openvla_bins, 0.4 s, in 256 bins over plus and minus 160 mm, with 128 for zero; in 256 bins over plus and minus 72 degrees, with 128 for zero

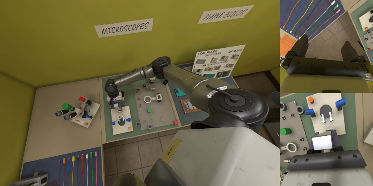R -164 93 736, 8 79 61, -99 14 -5, 30. L -367 404 383, 0 36 93, 64 -71 28, 94. Base. Head -50 69. Camera 1645, 0 -36 -93

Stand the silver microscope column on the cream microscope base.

125 129 131 125 127 124 1 128 128 128 128 128 128 255 128 128 128 128 128
